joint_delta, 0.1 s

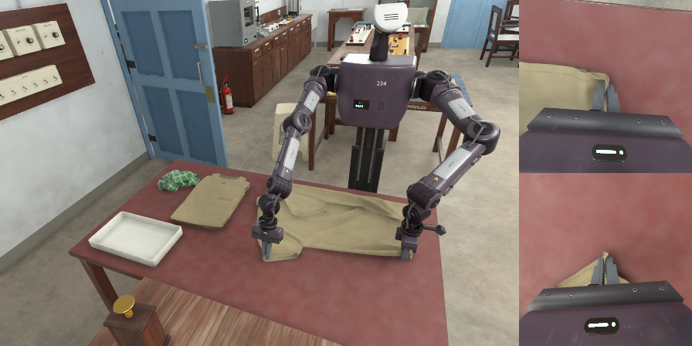R joints 74 6 -138 18 -35 28 -48, 721 -246 21, 30 2 -95, 1 -100 -2, 4. L joints 73 34 -99 69 -68 -6 36, 532 229 20, -2 0 -100, 100 3 -2, 5. Torso joints 801. Base. Camera 1441 125 932, -74 -38 -55, -41 91 -7

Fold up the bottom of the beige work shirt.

R543543574586433442445496 L509523507542491489516496 B500500500
